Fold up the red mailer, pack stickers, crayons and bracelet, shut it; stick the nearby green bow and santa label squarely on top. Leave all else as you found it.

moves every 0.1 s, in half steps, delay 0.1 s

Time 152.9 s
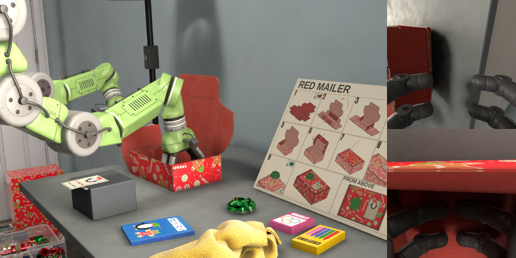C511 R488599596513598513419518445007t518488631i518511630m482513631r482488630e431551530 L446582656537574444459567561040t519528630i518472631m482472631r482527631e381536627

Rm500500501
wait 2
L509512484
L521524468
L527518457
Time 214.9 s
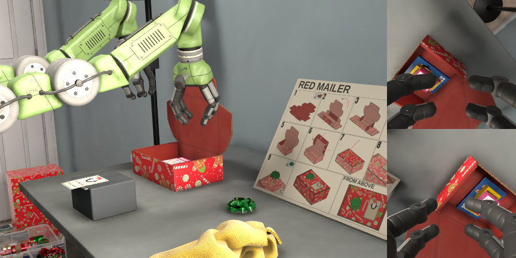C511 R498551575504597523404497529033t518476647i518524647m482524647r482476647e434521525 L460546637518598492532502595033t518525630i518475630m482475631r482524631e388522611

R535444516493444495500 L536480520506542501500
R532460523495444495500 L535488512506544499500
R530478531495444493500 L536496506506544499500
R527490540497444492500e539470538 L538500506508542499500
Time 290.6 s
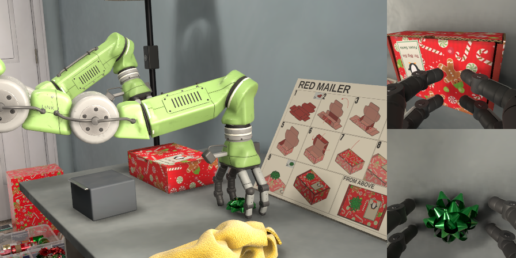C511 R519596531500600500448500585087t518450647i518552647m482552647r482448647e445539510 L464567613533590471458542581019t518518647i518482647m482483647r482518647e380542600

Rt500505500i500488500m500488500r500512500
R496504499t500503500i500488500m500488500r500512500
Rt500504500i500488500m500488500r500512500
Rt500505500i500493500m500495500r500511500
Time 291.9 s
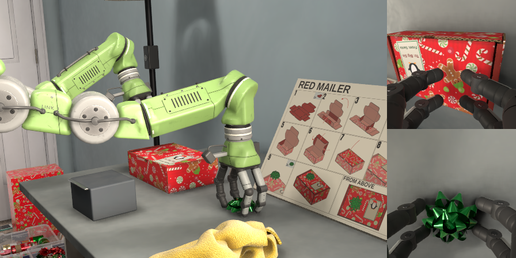C511 R519596531500600500448500585058t519463646i518537646m482534647r482465646e445539510 L464567613533590471458542581019t518518647i518482647m482483647r482518647e380542600

R498500498t500505500i500491499m500492499r500508499 L435496544516496499500
R496498499t500504500i500493499m500493499r500506499 L416494555522496498500
R496496501t500503499i500494499m500494499r500505499 L416494555522496500500
R498492498t500503499m500495499 L417494557522496500500
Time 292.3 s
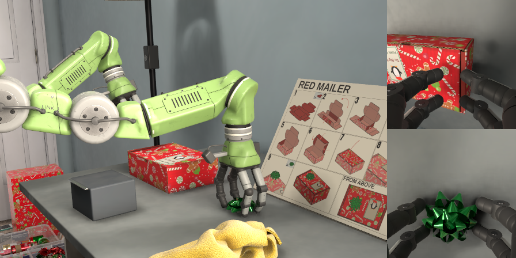C511 R519596531500600500448500585059t519462647i518537646m482534647r482464646e445539510 L454567621534592480457534583019t518518647i518482647m482483647r482518647e373544599

R498486498t500503500i500495500m500496500r500505500 L418496555520496501500
R498480498t500503500i500496500m500497500r500504500 L418496555520496501500
R496470503 L424496552520496501500
R489448516t500502500e502488510 L449496535514498502500
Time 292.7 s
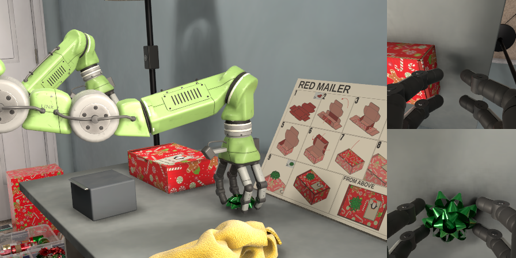C511 R519593531500600500448500585060t519462647i518537647m482534647r482464647e445538510 L435566634536593497454520587019t518518647i518482647m482483647r482518647e362548597

R480428534e497480517
R465432557
R454444575 L498500500500500500500
R448454586m500497499
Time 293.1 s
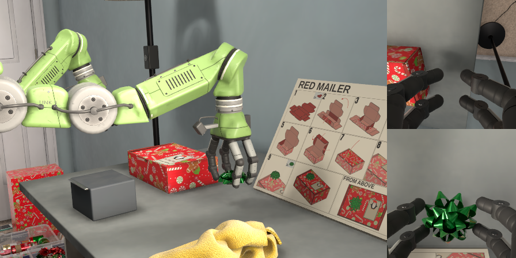C511 R514580540500600500448500585060t519461647i518537647m482534647r482464647e444535513 L431565637535594501454516587019t518518647i518482647m482483647r482518647e359549596

R446454589i500496500
R445462591
R445474591
R443484593
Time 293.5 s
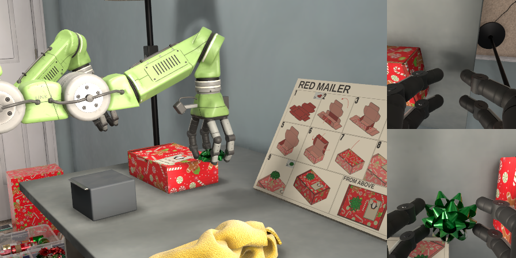C511 R504572558500600500448500585060t519461647i518537647m482534646r482464647e439530521 L431565637535594501453516587019t518518647i518482647m482483647r482518647e359549596

R443490593
R443496593e483492544
R443498593e484494545
R443498591e484490545
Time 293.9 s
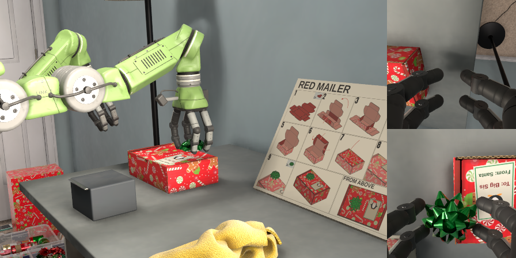C511 R492571578500600500448500585060t519461647i518537647m482534646r482464647e434527530 L431566637535594501453516587019t518518647i518482647m482483647r482518647e359549596

R443498591e484486547
R443498591e485486551
R443498593
R443498593
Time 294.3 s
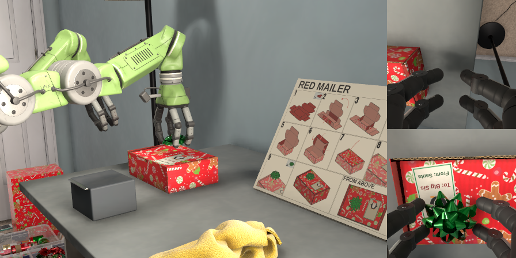C511 R481571597500600499448501585060t519461647i518537647m482534646r482464647e430524540 L431565637535594501453516587019t518518647i518482647m482483647r482518647e359549596

R446498587
R465498553
hold
R500498498
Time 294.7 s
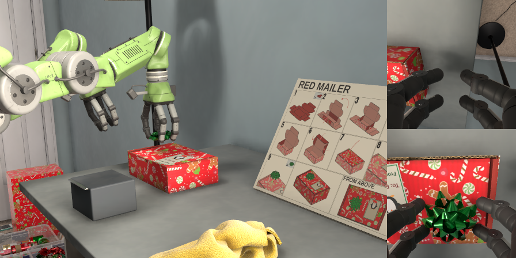C511 R472571612500600499448501585060t519461647i518537647m482534646r482464647e427520550 L431566638535594501454516587019t518518647i518482647m482483647r482518647e359549596

hold
hold
hold
hold
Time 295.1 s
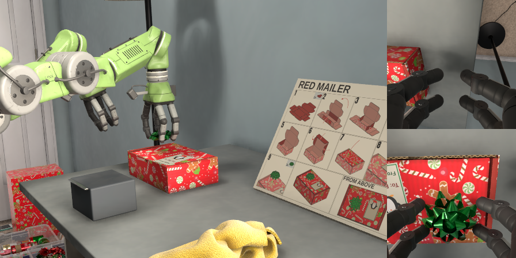C511 R472571612500600500448500585060t519461647i518537647m482534646r482464647e427520550 L431565637535594501454516587019t518518647i518482647m482483647r482518647e359549596

R499498496
L499498496
hold
hold
hold
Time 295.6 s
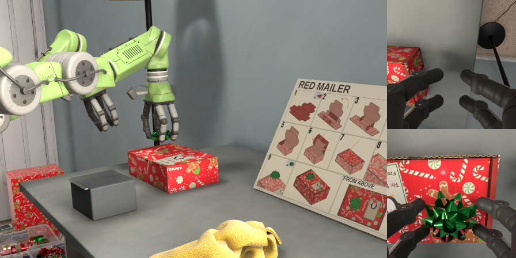C511 R472571612500600500448500585060t519461647i518537647m482534646r482464647e427520550 L431566637535594501454516587019t518518647i518482647m482483647r482518647e359549596

R498514498t499506499i501491498m501493499r501508499
R496530501t500510499i501485497m501487498r501515498
R494536501t500512498i501482496m501483497r501518496
R496528503t500512498m501484497r501518496
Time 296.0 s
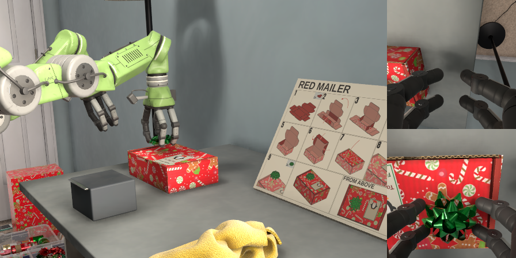C511 R472574612500600500448500585059t518462647i518536646m482534646r482464647e427521550 L431566637535594501454516587019t518518647i518482647m482483647r482518647e359549596

R498520500m501484497
R498514498t500509499i500487498m500488498r500513498
Rt500503500i500495500m500496500r500504500
Rt500499500i500501500m500501500r500499500
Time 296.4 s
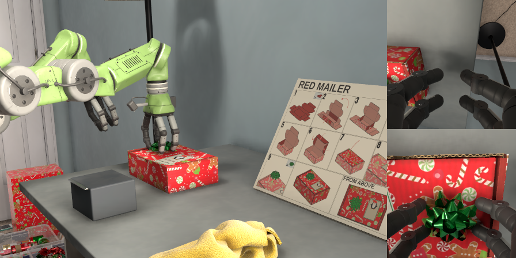C511 R471579613500600500448500585058t519463647i518536646m482533646r482465647e427524550 L431565637535594501454516587019t518518647i518482647m482483647r482518647e359549596

Rt500499500i500501500m500501500r500499500
Rt500498500i500502500m500502500r500498500
Rt500498500i500502500m500502500r500498500
Rt500497500i500503500m500503500r500497500
R499502496t500498500i500502500m500503500
Rt500503500i500497500m500498500r500499500
R499496496t500510500i500490500m500495500r500500501
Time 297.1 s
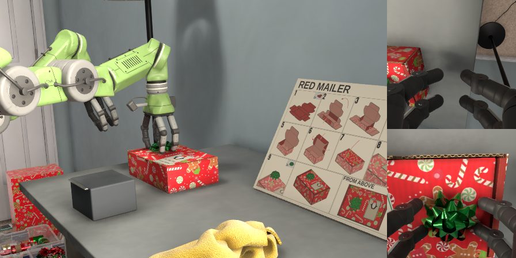C511 R471579613500600500448500585066t519458647i518540647m482536646r482462646e427524550 L431566637535594501454516587019t518518647i518482647m482483647r482518647e359549596

R499490496t500512500i500489500
R499486496t500501500i500499500m500499500r500501500
R500484498t500503499i500494499m500492499r500508499
R500486498t500503498i500494498r500510498
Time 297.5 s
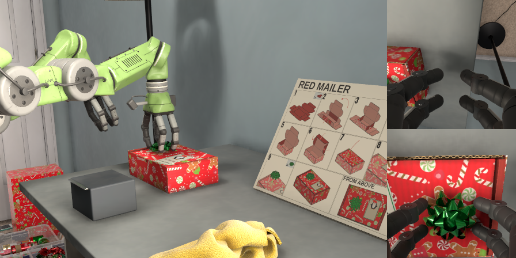C511 R471577613500600500448500585053t519465647i518534647m482534647r482462647e427523550 L431566637535594501454516587019t518518647i518482647m482483647r482518647e359549596

R500490498t500508498i500490498m500489498r500512498
R497498496t500501501i500499501m500500501r500501501
R497504496t500503501i500500501
Ri500496500m500495500r500505500
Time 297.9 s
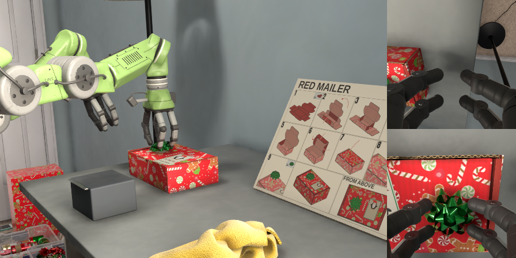C511 R471576613500600500448500585042t519470646i518527646m482527646r482470646e427522550 L431566637535594501454516587019t518518647i518482647m482483647r482518647e359549596

Rt500504499i500492498m500491498r500509498
R500498498
R500500498
R500504498 L502500500
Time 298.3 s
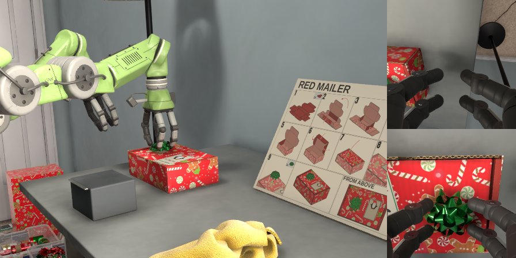C511 R471576613500600500448500585039t519472646i518527646m482527646r482469647e427522550 L431566637535594501454516587019t518518647i518482647m482483647r482518647e359549596

R501508496
R501510496
R501512496
hold
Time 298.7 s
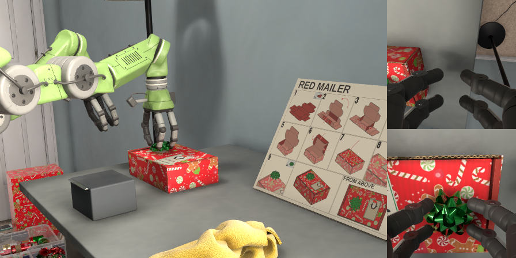C511 R471576613500600500448500585039t519472646i518527646m482527646r482468646e427522550 L431566638535594501454516587019t518518647i518482647m482483647r482518647e359549596

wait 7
L502500498
L504500497
hold
hold
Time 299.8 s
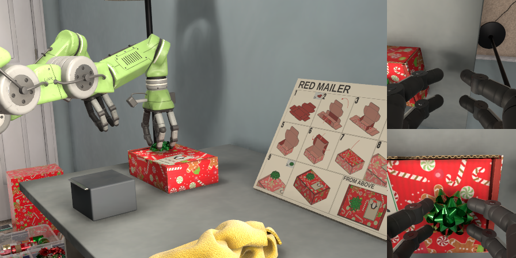C511 R471576613500600501448500585039t519472646i518527645m482527646r482468646e427522550 L431566637535594501454516587019t518518647i518482647m482483647r482518647e359549596

R501514496
R501516496
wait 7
R501506496t499500500i500496500m500495499r500508499
R501496496t500495501i500504501m500503500r500501500
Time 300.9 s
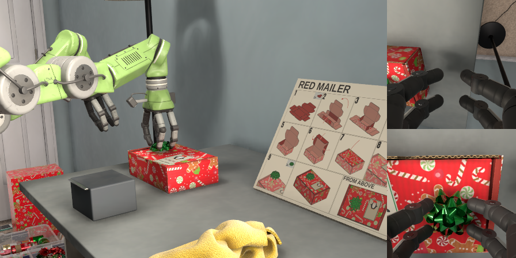C511 R471576613500600501447499585039t519472646i518527645m482527646r482468646e427522550 L431566637535594501454516587019t518518647i518482647m482483647r482518647e359549596

R501486496t500489501i500511501m500511501r500494500
R499472496t500488501i500514501m500514501r500490500
R493452495m500511500
R485440486r500495500
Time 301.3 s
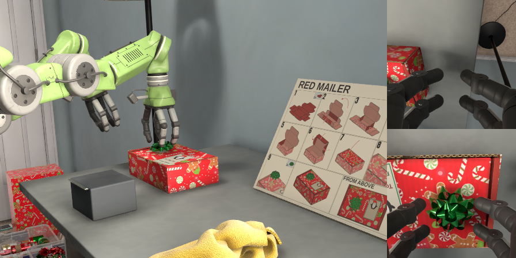C511 R472573613500600500448500585061t519461647i518537647m482537647r482462646e427521550 L432566638535594501454516587019t518518647i518482647m482483647r482518647e359549596

R477450451
R471472416
R470484396
R469484392
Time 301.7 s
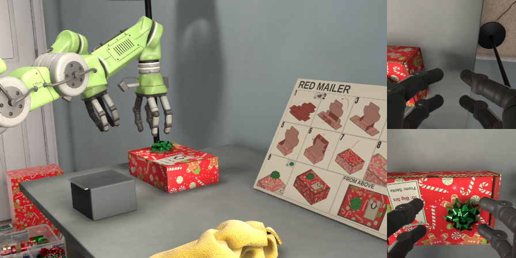C511 R467564602501600501448500585066t519459647i518541647m482541646r482459646e423520543 L432566638535594501454517587019t518518647i518482647m482483647r482518647e359549596

R469486392
R471486402
R481492436
R491496473
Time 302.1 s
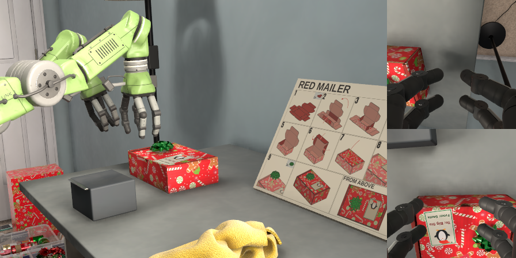C511 R461560581501600502448499585066t519459647i518541647m482541646r482459646e414522526 L432566637535594501454517587019t518518647i518482647m482483647r482518647e359549596

hold
hold
hold
hold
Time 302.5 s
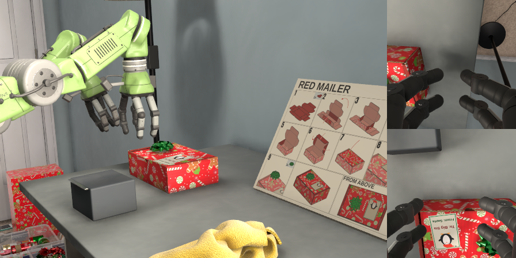C511 R461560580500600500448500585066t519459647i518541647m482541646r482459646e413522524 L432566638535594501454516587019t518518647i518482647m482483647r482518647e359549596

hold
hold
hold
hold
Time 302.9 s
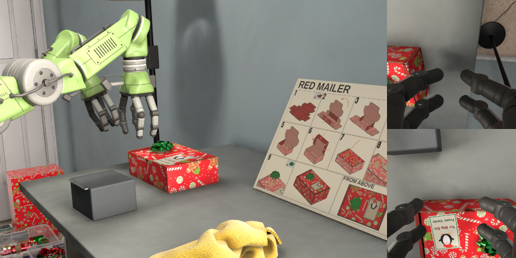C511 R461560580500600500448500585066t519459647i518541647m482541646r482459646e413522524 L432566637535594501454516587019t518518647i518482647m482483647r482518647e359549596

hold
hold
hold
hold
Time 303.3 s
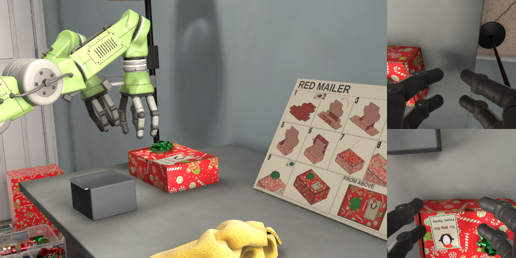C511 R461560580500600500448500585066t519459647i518541647m482541646r482459646e413522524 L432566637535594501454516587019t518518647i518482647m482483647r482518647e359549596

hold
hold
hold
hold
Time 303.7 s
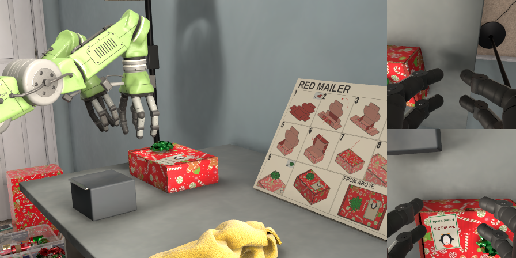C511 R461560580500600500448500585066t519459647i518541647m482541646r482459646e413522524 L432566637535594501454516587019t518518647i518482647m482483647r482518647e359549596

done
